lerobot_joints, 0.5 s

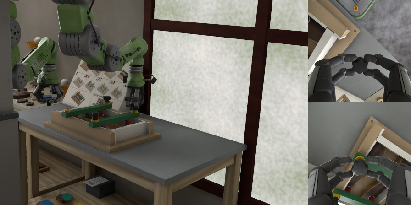R joints -24 16 38 43 139 120 -49, 549 13 890, 0 0 -100, -85 -53 0, 32, tips 18 -24 130, 18 24 130, -18 24 130, -18 -24 130. L joints 31 -11 18 104 124 142 43, 356 368 864, 1 1 -100, -64 77 1, 14, tips 19 16 128, 18 -14 129, -18 -14 129, -18 16 129. Torso joints 784. Base. Camera -623 -1185 1333, 71 66 -24, 69 -73 4
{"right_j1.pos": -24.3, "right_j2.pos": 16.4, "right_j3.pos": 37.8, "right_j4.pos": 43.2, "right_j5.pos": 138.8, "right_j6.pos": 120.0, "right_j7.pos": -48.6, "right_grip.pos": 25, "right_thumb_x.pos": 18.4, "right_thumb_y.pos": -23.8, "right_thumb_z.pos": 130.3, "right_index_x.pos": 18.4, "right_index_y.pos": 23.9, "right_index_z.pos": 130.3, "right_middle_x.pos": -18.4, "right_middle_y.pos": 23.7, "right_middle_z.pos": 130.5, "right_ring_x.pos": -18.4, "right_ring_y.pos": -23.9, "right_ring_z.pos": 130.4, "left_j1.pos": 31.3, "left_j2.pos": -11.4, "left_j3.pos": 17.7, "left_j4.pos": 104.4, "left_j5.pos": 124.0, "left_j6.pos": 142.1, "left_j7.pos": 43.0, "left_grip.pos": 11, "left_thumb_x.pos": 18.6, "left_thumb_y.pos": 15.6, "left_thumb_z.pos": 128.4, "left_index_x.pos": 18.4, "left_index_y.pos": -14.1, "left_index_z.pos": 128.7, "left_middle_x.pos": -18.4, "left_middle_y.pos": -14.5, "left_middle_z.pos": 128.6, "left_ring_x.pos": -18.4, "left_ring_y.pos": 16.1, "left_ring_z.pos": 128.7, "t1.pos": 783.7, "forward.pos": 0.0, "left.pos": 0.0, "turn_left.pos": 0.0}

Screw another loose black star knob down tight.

{"right_j1.pos": -24.3, "right_j2.pos": 16.4, "right_j3.pos": 37.8, "right_j4.pos": 43.2, "right_j5.pos": 138.9, "right_j6.pos": 120.0, "right_j7.pos": -48.6, "right_grip.pos": 25, "right_thumb_x.pos": 18.4, "right_thumb_y.pos": -23.7, "right_thumb_z.pos": 130.3, "right_index_x.pos": 18.4, "right_index_y.pos": 24.9, "right_index_z.pos": 130.0, "right_middle_x.pos": -18.4, "right_middle_y.pos": 24.1, "right_middle_z.pos": 130.3, "right_ring_x.pos": -18.4, "right_ring_y.pos": -23.9, "right_ring_z.pos": 130.4, "left_j1.pos": 13.4, "left_j2.pos": -17.7, "left_j3.pos": 15.6, "left_j4.pos": 119.2, "left_j5.pos": 109.3, "left_j6.pos": 159.9, "left_j7.pos": 104.5, "left_grip.pos": 0, "left_thumb_x.pos": 18.6, "left_thumb_y.pos": 11.0, "left_thumb_z.pos": 125.8, "left_index_x.pos": 18.4, "left_index_y.pos": -4.5, "left_index_z.pos": 123.9, "left_middle_x.pos": -18.4, "left_middle_y.pos": -4.9, "left_middle_z.pos": 123.8, "left_ring_x.pos": -18.4, "left_ring_y.pos": 4.3, "left_ring_z.pos": 122.2, "t1.pos": 783.7, "forward.pos": 0.1, "left.pos": 0.0, "turn_left.pos": 0.0}
